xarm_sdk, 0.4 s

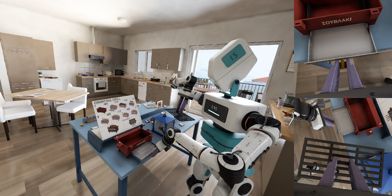R 307 -170 320, 28 5 -96, 18 -98 0, 32. L 513 -39 54, 30 -40 -87, -80 -60 0, 19. Base. Camera 733 661 644, -19 -95 -25, -98 18 7
right.set_servo_cartesian([307.0, -169.6, 320.4, -180.0, -16.6, 10.1])
right.set_gripper_position(211)
left.set_servo_cartesian([512.6, -39.3, 53.8, 179.9, -30.0, -52.9])
left.set_gripper_position(127)
base.move(0.0, 0.0, 0.0)

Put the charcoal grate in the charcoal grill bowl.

right.set_servo_cartesian([306.4, -169.4, 322.2, -180.0, -16.7, 10.1])
right.set_gripper_position(0)
left.set_servo_cartesian([519.5, -47.8, 55.0, 179.8, -30.5, -52.8])
left.set_gripper_position(1)
base.move(0.0, -0.1, 0.0)
